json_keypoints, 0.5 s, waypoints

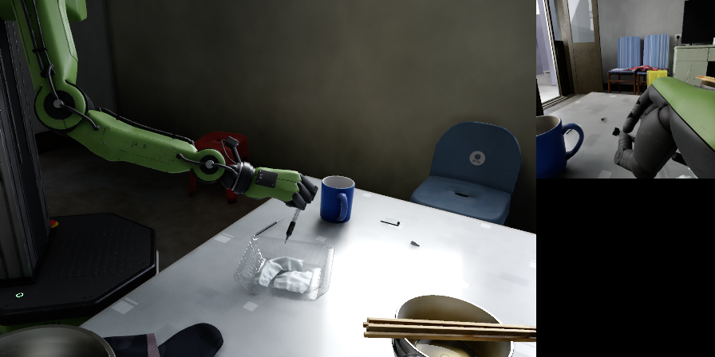R 581 -386 553, 66 26 -70, 65 -66 37, 0, tips 18 35 106, 19 54 108, 6 44 66, -10 41 59. Camera 298 -1217 973, 22 90 -39, 97 -22 3
{"arm": {"points": [501.1, -417.2, 637.8, 574.1, -379.9, 549.6, 587.1, -393.1, 557.0], "thumb": [17.5, 34.9, 106.1], "index": [18.8, 54.0, 108.0], "middle": [6.4, 44.3, 65.9], "ring": [-10.0, 41.3, 59.1]}}

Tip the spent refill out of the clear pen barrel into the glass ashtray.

{"arm": {"points": [472.9, -460.6, 643.6, 560.6, -404.9, 582.9, 572.2, -420.1, 588.8], "thumb": [17.8, 38.1, 104.7], "index": [19.8, 50.3, 105.9], "middle": [6.4, 44.4, 66.0], "ring": [-9.9, 41.4, 59.1]}}
